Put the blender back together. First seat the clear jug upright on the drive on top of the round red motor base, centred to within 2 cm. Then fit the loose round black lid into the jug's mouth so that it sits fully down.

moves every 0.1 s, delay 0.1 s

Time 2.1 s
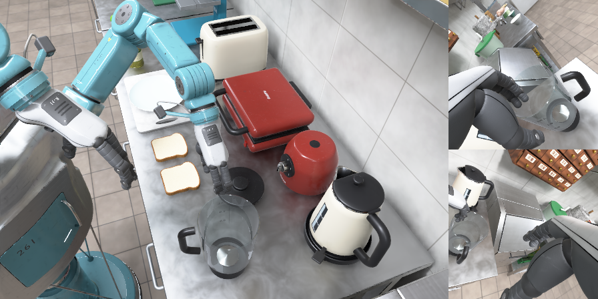C548 R446607337500600500591500459096t515488623i521606624m504606625e385593295 L490660369502600496456505590051t515486624i521420625m504420625e439611454

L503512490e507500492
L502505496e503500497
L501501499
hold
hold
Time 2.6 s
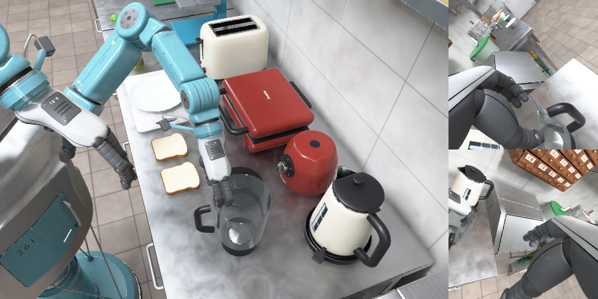C548 R446607337500600500591500459096t515488623i521606624m504606625e385592295 L491665365503600495459506591051t515486624i521420625m504420625e443611450

L505496509
L510493519
L515495527
L516499530
L514503526
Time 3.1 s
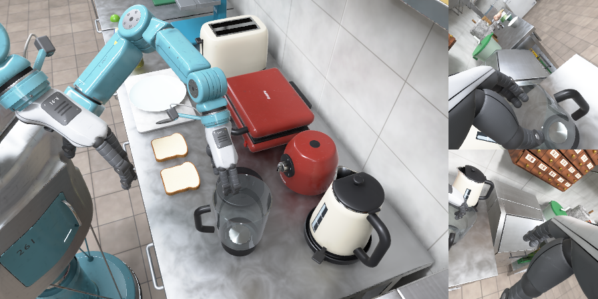C548 R446607337500600500591500459096t515488623i521606624m504606625e385592295 L495663373503600494459506591051t515486624i521420625m504420625e443615454

L511505520
L506504510
L502502503
hold
L500500500
hold
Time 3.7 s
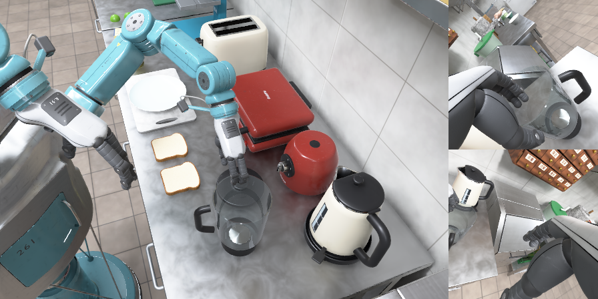C548 R446607337500600500591500459096t515488623i521606624m504606625e385592295 L499664380503600495459506591051t515486624i521420625m504420625e442620459

L500501500t500495500i500505500m500505500
L500503500499501500500
L500505500498501499500t500495500i500505500m500505500
L500506500498500499500t500496500i500505500m500505500
L500506499498500499500t500499500i500501500m500501500
L500506499498500499500t500493499i500504500m500502500
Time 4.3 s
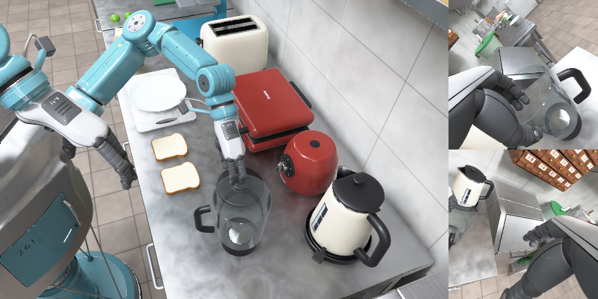C548 R446607337500600500591500459096t515488623i521606624m504606625e385592295 L499666380504600492460508591038t515480624i521427625m504427625e442621460

L500506500498500499500t500499500i500501500
L500505500498500499500t500494499i500504499m500502499
L500504500t501486497i500509498m500506499
L500503500499500500500t500498500i500501500m500501500
Lt500505501i500497501m500499501
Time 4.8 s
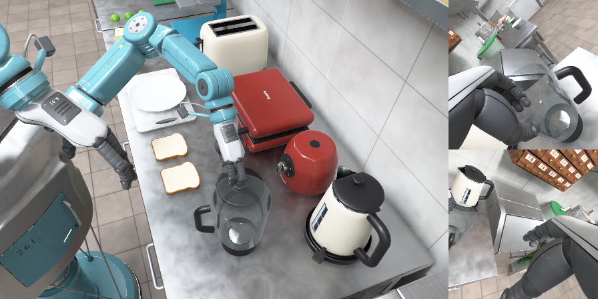C548 R446607337500600500591500459096t515488623i521606624m504606625e385592295 L499669380505599489460512591022t516470623i521434624m504431624e442623462

Lt499509502
hold
L500501500t500498500i500502500m500503500
L501510500497500498500t500494500i500504500m500505500
L501520500493500497500i500504500m500505500
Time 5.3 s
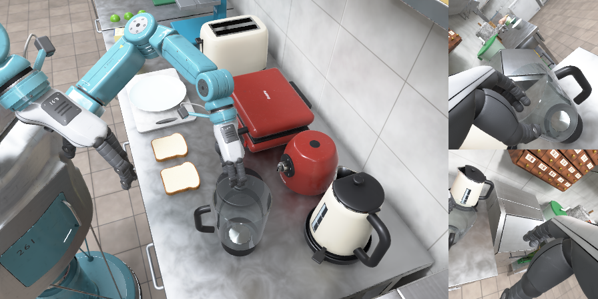C548 R446607337500600500591500459096t515488623i521606624m504606625e385592295 L499671380506599487460514591029t515475624i521431625m504431625e442625463

L500526501491500497500t500495500i500504500m500505500
L500527500491500496500t500496500i500504500m500505500
L500525500492500496500t500496500i500504500m500505500
L500519500493500497500t500496500i500504500m500505500
L500511500t500496500i500504500m500505500
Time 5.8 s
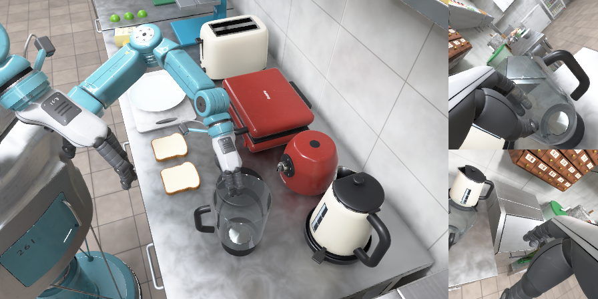C548 R446607337500600500591500459096t515488623i521606624m504606625e385592295 L500682379512596474461529588016t515468624i521437625m504438625e442635468

Lt500496500i500504500m500505500
Lt500496500i500505500m500505500
Lt500496500i500505500m500505500
Lt500495500i500505500m500505500
Lt499500500i500505500m500502500
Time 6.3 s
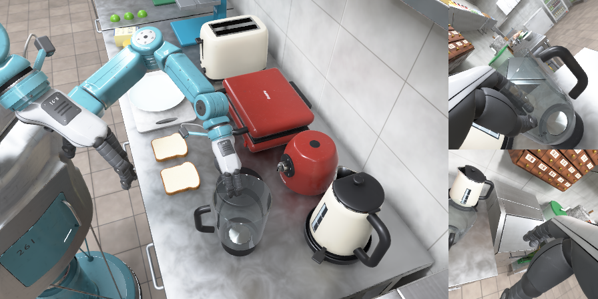C548 R446607337500600500591500459096t515488623i521606624m504606625e385592295 L500684379512595472462531587004t516464625i521444625m504445626e442638470

L500500500i500505500m500500499
Lt500490497i500505498m500504498
Lt502478492i499510495m500508496
Lt502476491i499511494m500509496
Lt502478491
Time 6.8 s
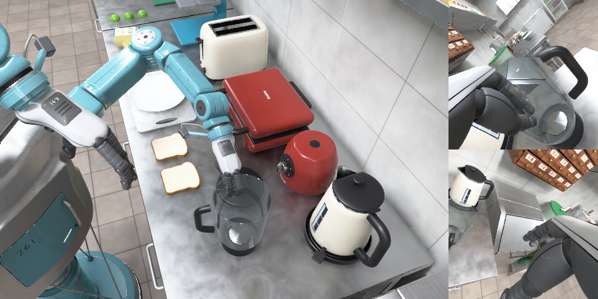C548 R446607337500600500591500459096t515488623i521606624m504606625e385592295 L500684379512595472461530587000t515461624i521447625m504446626e442638469

L500499500i499512495m501509496
L500492500499499500500
L500483500
L500471499500496499500t503477490i499514494m501510495
L499460499499493499500t503472488i499514493m501511495e492480498
L499448500498490500500t504469485i499515492m501512493
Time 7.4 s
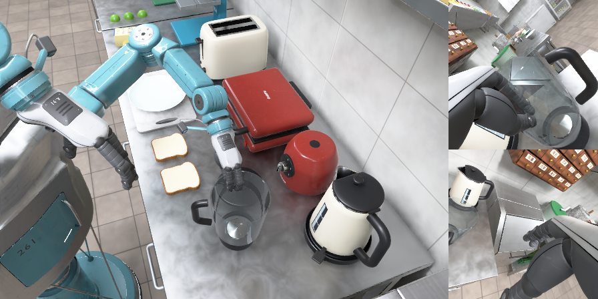C548 R446607337500600500591500459096t515488623i521606624m504606625e385593295 L500677379514595474458530586000t514462624i521449624m504446626e441635469

L501443502498487500500t505469486i498514493m500513493
L504440504499484499500
L507442507499483499500t508470486
L514446514498483499500
L521455522498484500500
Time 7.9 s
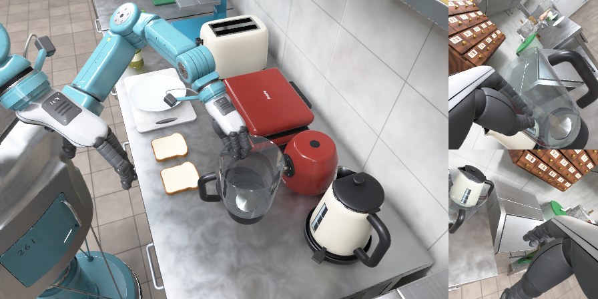C548 R446607337500600500591500459096t515488623i521606624m504606625e385593295 L502648382520595478438530572000t512462624i517449624m503446626e433619466

L526470527499485500500
L527484528499487499500e497492496
L524492524499490499500
L518494518499493499500
L510497510499496499500
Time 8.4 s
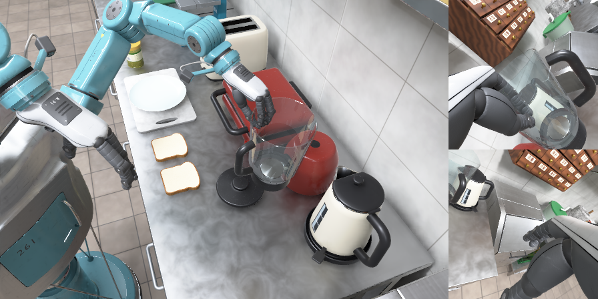C548 R446607337500600500591500459096t515488623i521606624m504606625e385592295 L515638395524595482422530556000t513462624i517449624m503447626e431613463

hold
hold
L499497500499500498500
hold
hold
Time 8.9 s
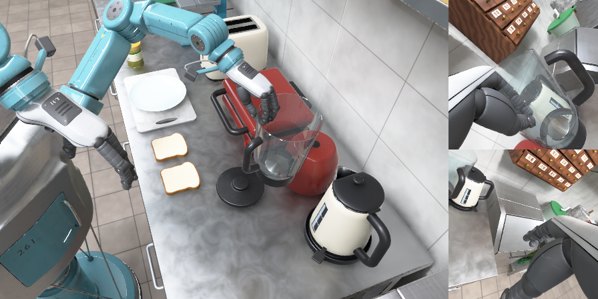C548 R446607337500600500591500459096t515488623i521606624m504606625e385592295 L517638397525595483421530554000t513462624i517449624m503447626e431613463

L506498507498497499500
L513498514498494498500
L519499521498492498500
L524499526498491498500
L529500531497489499500
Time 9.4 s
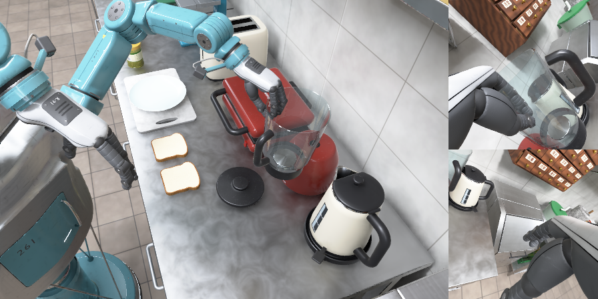C548 R446607337500600500591500459096t515488623i521606624m504606625e385592295 L523638403527595484417532546000t513462624i517449624m503447626e431614463

L532499533497487499500
L532500533498487498500
L530500531498488498500
L525502527498491498500
L519504521498493498500
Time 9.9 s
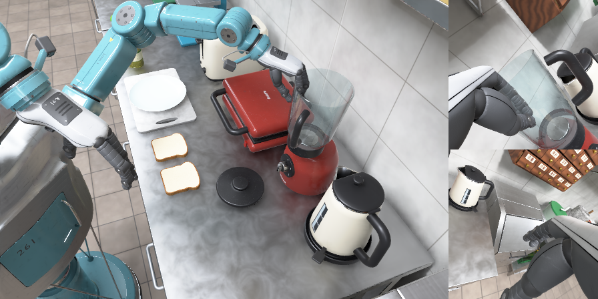C548 R446607337500600500591500459096t515488623i521606624m504606625e385592295 L539640420530594487409533527000t513462624i517449624m503447626e436615461

L512507513
L506508506
L502507502
L500505500e498498500
L499503500e498498500
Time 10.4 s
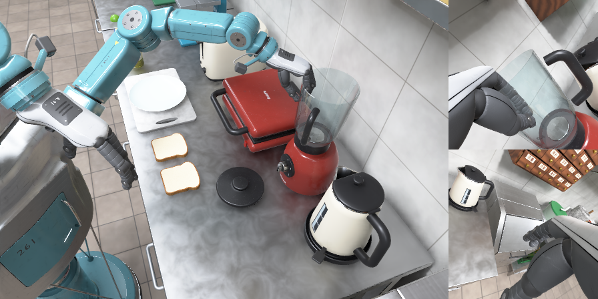C548 R446607337500600500591500459096t515488623i521606624m504606625e385592295 L544645425531594487408533522000t513462624i517449624m503447626e439618461

L499502500500499498500e498500502
L499502500e500501502
hold
hold
L500499500
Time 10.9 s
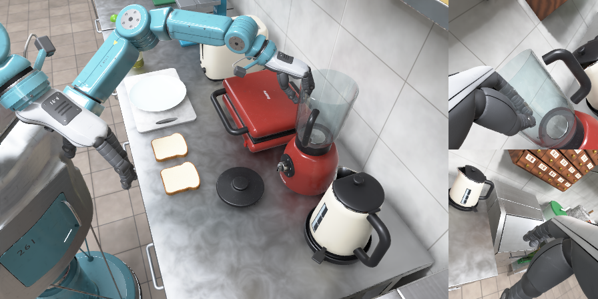C548 R446607337500600500591500459096t515488623i521606624m504606625e385593295 L544646425532594488409534522000t514462624i517448624m503447626e439617461

hold
L500502500500500500500t503484494i502509496m501506497
Lt499500500i500501500m500501500
L500502500t500501500i500499500m500499500
Lt500502500i499499500m500498500
Li499498499m500498499
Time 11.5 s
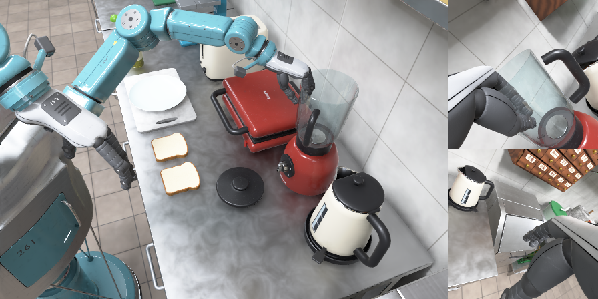C548 R446607337500600500591500459096t515488623i521606624m504606625e385593295 L544647425532594488409534522003t513463625i517446625m503446626e439618461

Lt500503500i499498500m500498500
Lt501508500i500490500m500490500
Lt501512500i502484500m500487499
L500497500t501516500i503479500m500485500
L500491500t501517500i504480500m501487499
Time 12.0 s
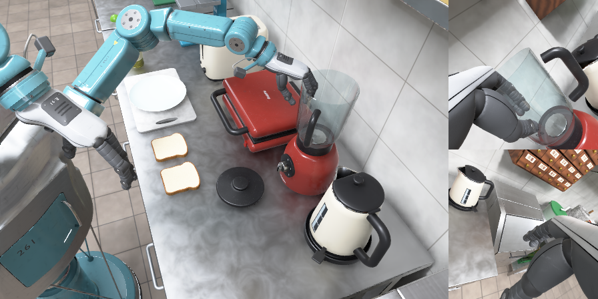C548 R446607337500600500591500459096t515488623i521606624m504606625e385593295 L544647425532594488409534522024t514473625i517434624m503434625e439618461

L499483500t501517500i503483501m501484500
L498476500i502491501m500487500
L498470500501500498500t500506500
L498467500501500495500m500497500
L497468500501500493500
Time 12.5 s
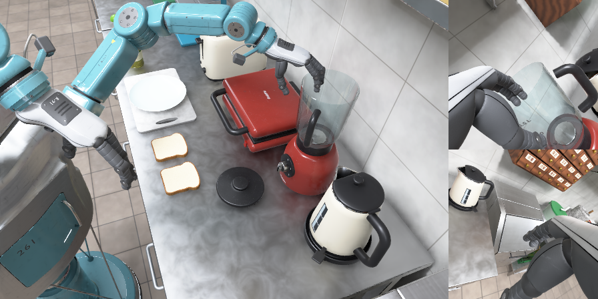C548 R446607337500600500591500459096t515488623i521606624m504606625e385593295 L543634425535593489410537522062t515492625i521414626m504415626e438615459

L497472501501500493500
L498481501
L500492500500500498500
hold
hold
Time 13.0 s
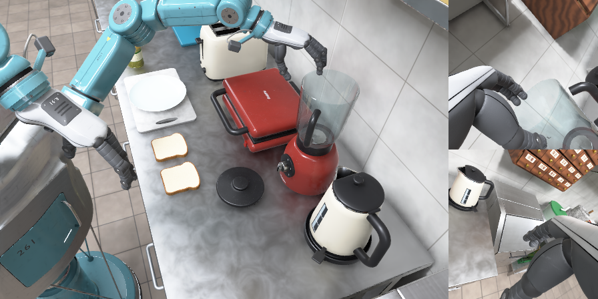C548 R446607337500600500591500459096t515488623i521606624m504606625e385593295 L543626425542590489413543522062t515492625i521414626m504415626e436613459

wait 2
Lt500502500i499497500m500505498
Lt500508500i498491500m500519489
Lt500515500i496488500m501538469
Lt500517498i495484498m502534460
Lt500512498m502520463
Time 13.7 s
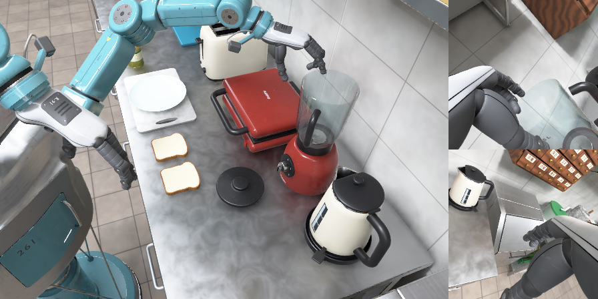C548 R446607337500600500591500459096t515488623i521606624m504606625e385593295 L543626425542590489413543522065t515506625i517400625m505451597e436613459

hold
hold
Lm500500496
L498499499t500493501i500502501
L491499495t500487501i500508501
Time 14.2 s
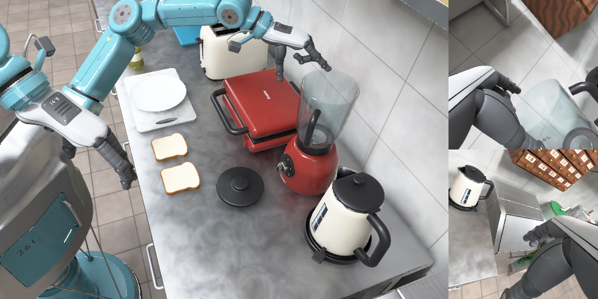C548 R446607337500600500591500459096t515488623i521606624m504606625e385593295 L543626425542590489413543522071t515512623i515395624m506457575e436613459

L482499490t500486501i500511502
L472499484498498501500t500494500i500507500e477487506
L464500480495496502500t500497500i500505500
L458504477491494504500t500499500i500505500
L456512476488491505500t500495500e469489507
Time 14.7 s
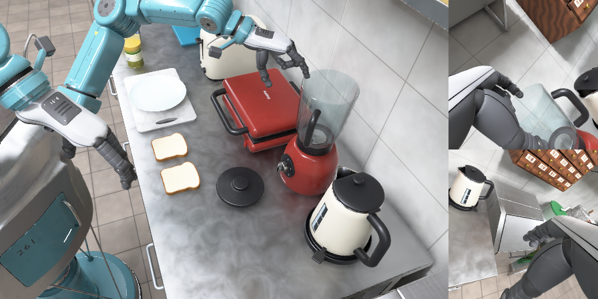C548 R446607337500600500591500459096t515488623i521606624m504606625e385593295 L527626416540590485411543515051t515498624i515407625m506456574e424607462

L459523479486489506500t500491500i500506501m500500498e473495508
L464534482485489506500t501500500i500501500m500500501e482504511
L474544487485489507500t500503500m500500501e493512514
L483551492485489507500m500500501e501515513
L490554496485489506500e507518512
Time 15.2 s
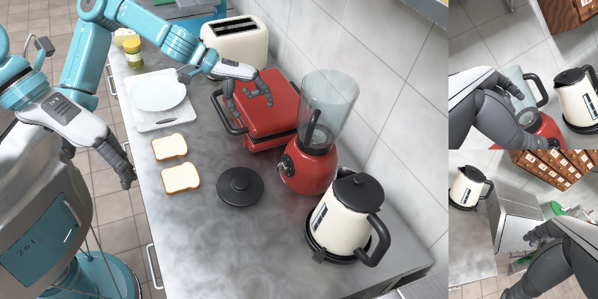C548 R446607337500600500591500459096t515488623i521606624m504606625e385593295 L512642408537589471407535489047t515495624i515410626m506457574e415608466

L493555499485488506500e513524514
L495556500485488506500e518531516
L496557501485489506500e519538516
L497557501485489506500
L497556501486489506500
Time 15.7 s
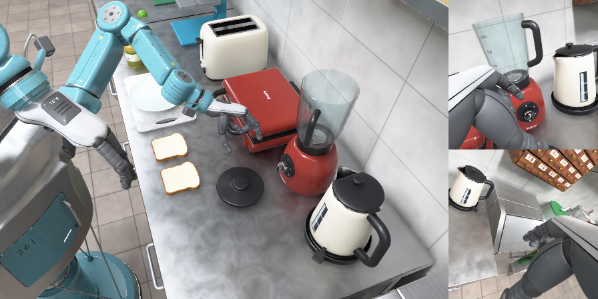C548 R446607337500600500591500459096t515488623i521606624m504606625e385592295 L508671407535582455409519463048t515496624i515410625m506456574e422622474

L497555501486489506500
L497553501487489505500
L499548501491492504500
L499541500494495503500
L499531500
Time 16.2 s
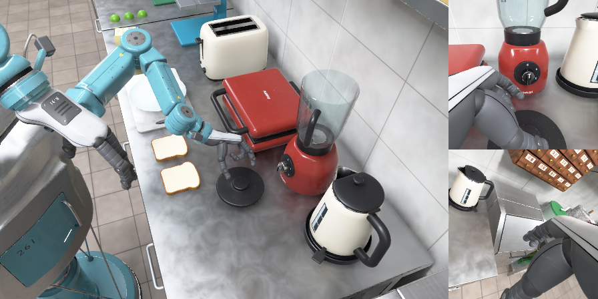C548 R446607337500600500591500459096t515488623i521606624m504606625e385593295 L507698407537574444416502446048t515496624i515410625m506456574e429644479

L500522500499499500500
L500512501
hold
L500500500
L500500500
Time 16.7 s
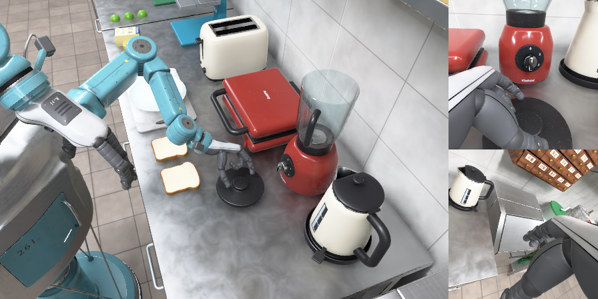C548 R446607337500600500591500459096t515488623i521606624m504606625e385593295 L507706407538573443417500444048t515496624i515410625m506456574e431651479

hold
L500504500t500494500i500505500
L500510500t500489500i500511500
L500514500t500488500i500512500
L500513500t500489500i500512500
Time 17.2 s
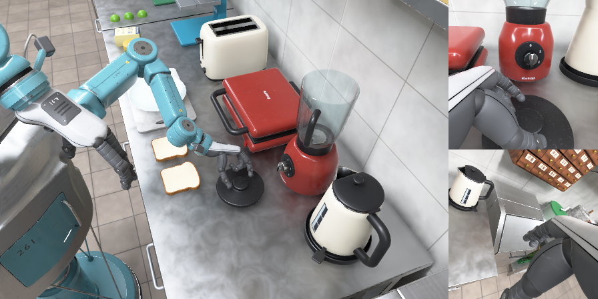C548 R446607337500600500591500459096t515488623i521606624m504606625e385593295 L507708407538573443417500444038t515489624i515417625m506456574e431652479

L500509500t500491500i500510500
L500505500t500501500i500502500
Lt500493499i501509499m500500498
Lt500485497i502516496m500500497
Lt500482497i502519496m500500497
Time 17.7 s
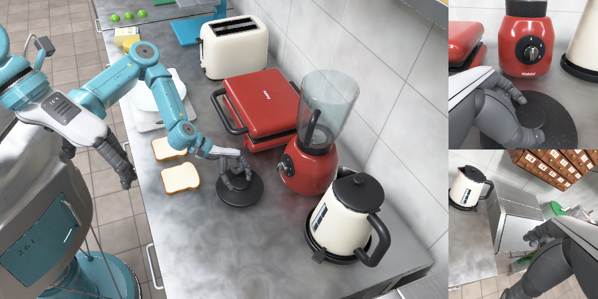C548 R446607337500600500591500459096t515488623i521606624m504606625e385593295 L507711407538573443417500444030t516485624i515424626m506456573e432655479

Lt500479496i502521495m500500497
Lm500500497
Li502520496m500500497
Lm500500497
hold
Lm500500497
L500499500
L500493500m500500497
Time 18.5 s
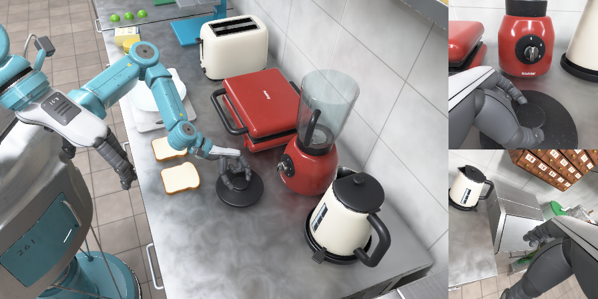C548 R446607337500600500591500459096t515488623i521606624m504606625e385593295 L507711407538573443417500444028t516484624i516424625m506456566e432655479

L500484500
L501473500500499500500
L502465500t502480496m500499499
L502457500500499500500e494476500
L503451501500498500500e494474498
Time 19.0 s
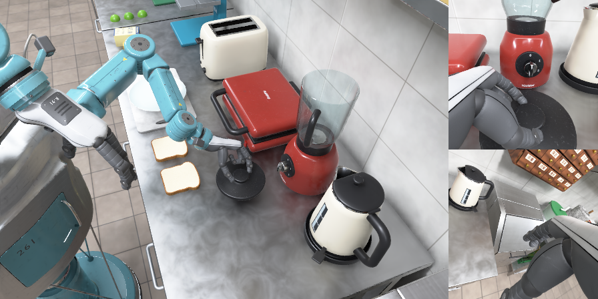C548 R446607337500600500591500459096t515488623i521606624m504606625e385593295 L507699407538573444417500444029t514484624i516424625m506456563e431649479

L503447501500497500500e494480499
L504446500e495485499
L505445501500498500500e498486497
L504446501500497500500e498479495
L504446501500497500500e497472492
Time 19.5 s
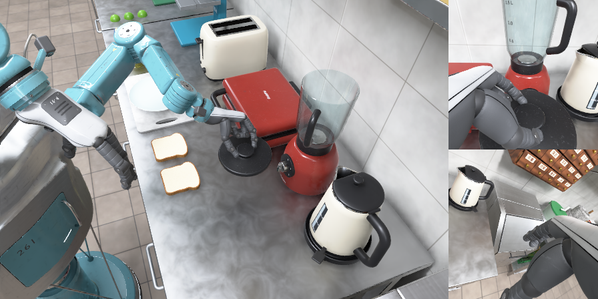C548 R446607337500600500591500459096t515488623i521606624m504606625e385593295 L510669407541574446421500439029t514483624i516424625m506455563e428636478

L504445500500497500500e494465489
L504445500500497499500e492463487
L504445500500497499500
L505445501t503480496
L507446501499498500500
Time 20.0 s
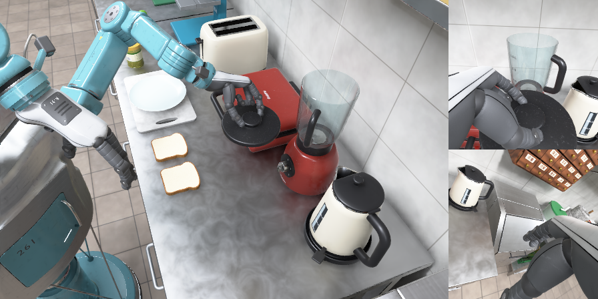C548 R446607337500600500591500459096t515488623i521606624m504606625e385593295 L512643408544574448423500436029t514483624i516424625m506455563e425621472

L513448503499497500500
L520451505500497499500
L530460509500497499500
L540471512500497500500
L548483514500497500500
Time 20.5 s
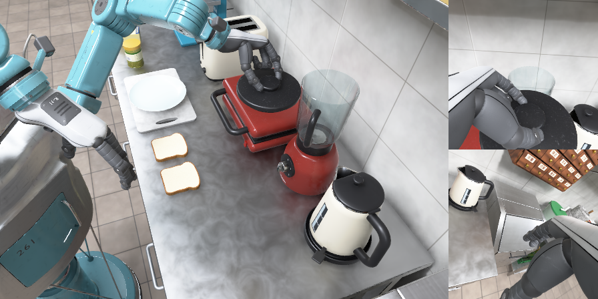C548 R446607337500600500591500459096t515488623i521606624m504606625e385593295 L522618411546573450426500432029t515483624i516424625m506455563e426608462

L551492515500497499500
L551499516500497499500
L549502516500497499500
L544504514
L537506512
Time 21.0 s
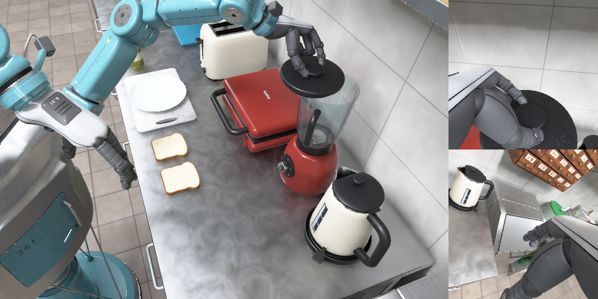C548 R446607337500600500591500459096t515488623i521606624m504606625e385593295 L550616419547574452429499429029t515483624i516424625m506455563e444608445

L529506510500499498500
L520506508
L511504504500499499500
hold
hold
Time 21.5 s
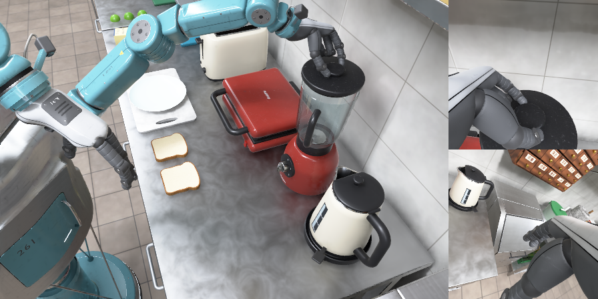C548 R446607337500600500591500459096t515488623i521606624m504606625e385593295 L559619422549573452430500429029t515483624i516424625m506455563e451612438

hold
hold
L500501500
L500503500
L501504500
L501504501
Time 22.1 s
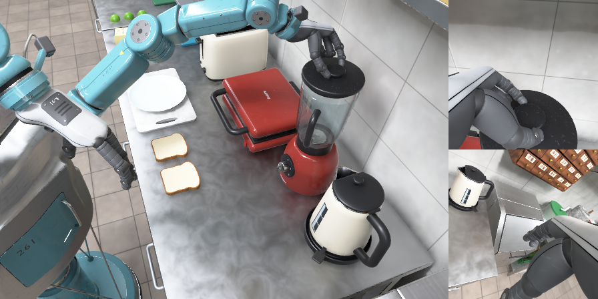C548 R446607337500600500591500459096t515488623i521606624m504606625e385593295 L559620422549573452430500428029t515483624i516424625m506455563e451612439

L501505501
L500505500
L500505499
L500505500
L500506500
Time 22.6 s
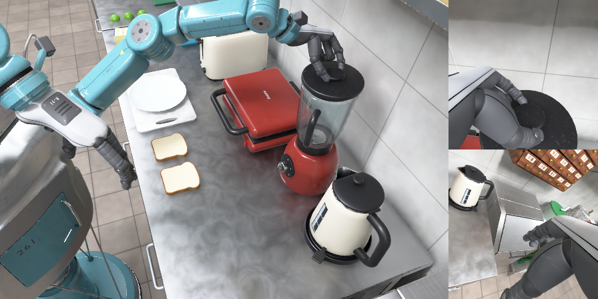C548 R446607337500600500591500459096t515488623i521606624m504606625e385593295 L560622422549573452430500428029t515483624i516424625m506455563e451613440

L500506500
L500506500
L499506500
L499505500
L500507500
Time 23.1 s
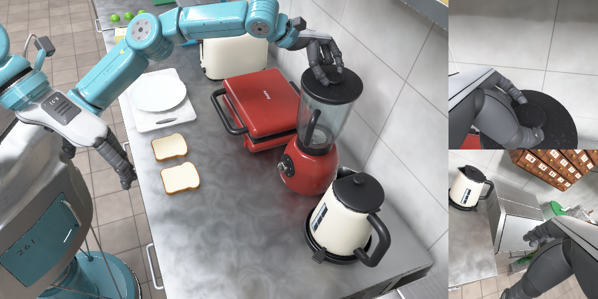C548 R446607337500600500591500459096t515488623i521606624m504606625e385593295 L559625422549573452430501428029t517483624i516424625m506455563e450613442

L501509500
L501510500
L501512500
L501514500
L502515500
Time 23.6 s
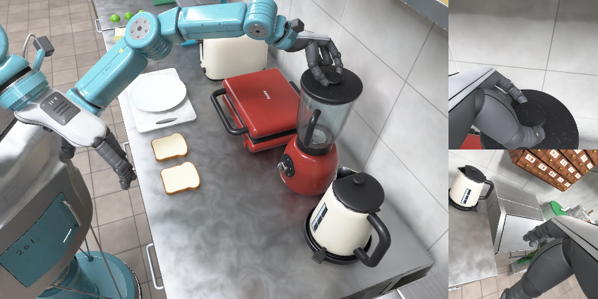C548 R446607337500600500591500459096t515488623i521606624m504606625e385593295 L559626422550572452430501429028t518483624i517424625m506455563e449614443

L502516500
L502518499
L502519500
L503521500
L503523500
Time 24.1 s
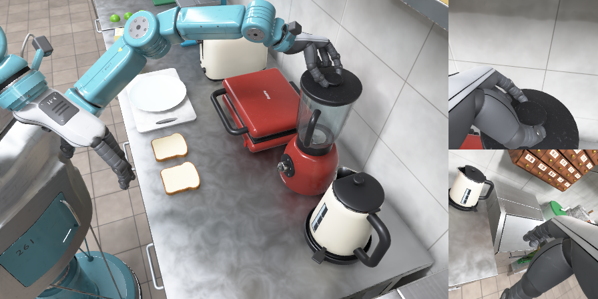C548 R445607337500600500591500459096t515488623i521606624m504606625e385593295 L559627422551571452430502429028t520482624i518423626m506455563e449614445

L503502500500500500500
hold
hold
L500504501
hold
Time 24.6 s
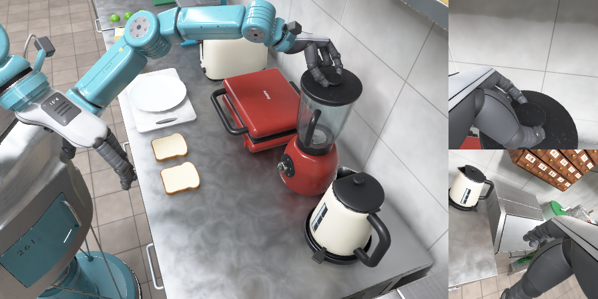C548 R446607337500600500591500459096t515488623i521606624m504606625e385593295 L559626422552570452430503429028t518483624i516424625m506455563e448614445

hold
R501501500
L501501500
L501498500
L501498500
hold
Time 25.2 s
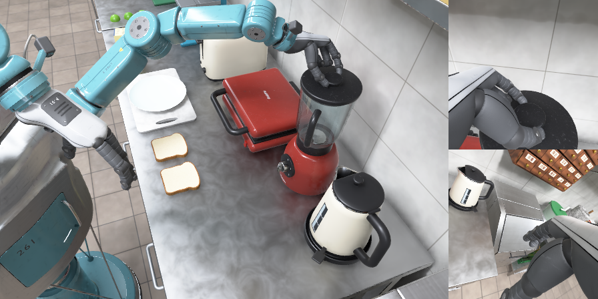C548 R446607337500600500591500459096t515488623i521606624m504606625e385593295 L559626422552571452430502429029t517483624i516424625m506455563e449614445

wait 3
L500498500
L500497501t502481497
hold
Lt503480496
hold
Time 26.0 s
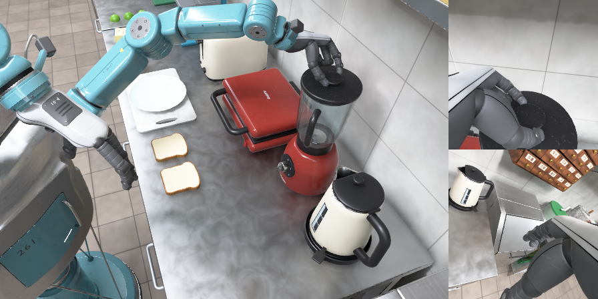C548 R446607337500600500591500459096t515488623i521606624m504606625e385593295 L560626422551571452430502429029t516484624i515424625m506455563e449614444

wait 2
L499499499t502489499i501510499
Lt500501500i500501500
Li500499500
Lt500502500i500499500
Lt500502500i500499500
L500500500t500503500i500498500
L500495500t500507500i501492500m500501504
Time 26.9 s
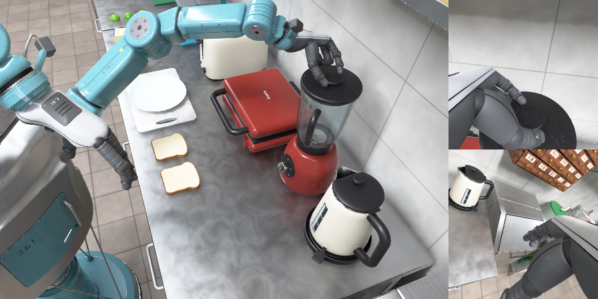C548 R446607337500600500591500459096t515488623i521606624m504606625e385593295 L559625422552571452430502429033t516487624i515421626m506455563e449614444

L500489500t500512500i501486499m500500506
L497481501t499516500i500483500m500500506
L492477501t500513500i500487500m500500506
L480478503t500508500m500501505
L467483506t500503500
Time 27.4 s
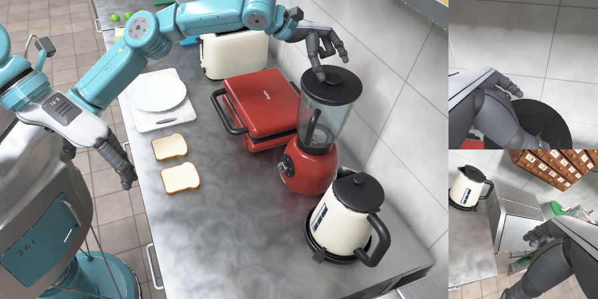C548 R446607337500600500591500459096t515488623i521606624m504606625e385593295 L558618423551571452430502429059t515503625i515402626m506456570e449612442

L458490509m500500502
L454494508
L457497507
L462498506
L470499505
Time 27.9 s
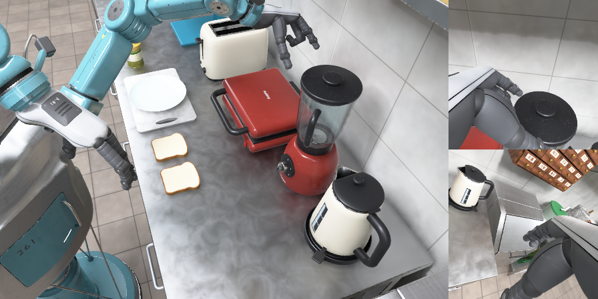C548 R446607337500600500591500459096t515488623i521606624m504606625e385593295 L537612426552571452430503428062t515506624i515401626m506456574e433609458

L477499504
L487499502
L495500501
hold
hold
